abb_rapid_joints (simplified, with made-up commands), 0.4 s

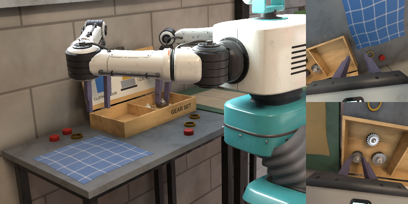R joints 90 6 -91 47 -94 80 -148, 644 -60 40, 17 3 -98, -18 98 0, 40. L joints 93 47 -83 85 88 -95 38, 543 284 103, 9 0 -100, 0 100 0, 56. Torso joints 293. Base. Camera -669 920 486, 78 -56 -27, -59 -81 -5
T_ROB_R: MoveAbsJ [90.2,5.6,-91.3,47.0,-94.3,80.5,-148.4], v10, fine, tool0;
T_ROB_R: g_MoveTo 40.0;
T_ROB_L: MoveAbsJ [92.9,46.8,-82.7,85.4,87.7,-95.4,38.4], v10, fine, tool0;
T_ROB_L: g_MoveTo 56.5;
Set_torso [292.6];
Set_base [0.0,0.0,0.0];

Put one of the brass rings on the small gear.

T_ROB_R: MoveAbsJ [91.5,5.7,-90.7,47.3,-93.8,81.9,-148.4], v20, fine, tool0;
T_ROB_R: g_MoveTo 40.9;
T_ROB_L: MoveAbsJ [92.9,46.9,-82.7,85.5,87.7,-95.4,38.5], v10, fine, tool0;
Set_base [0.1,0.0,0.0];
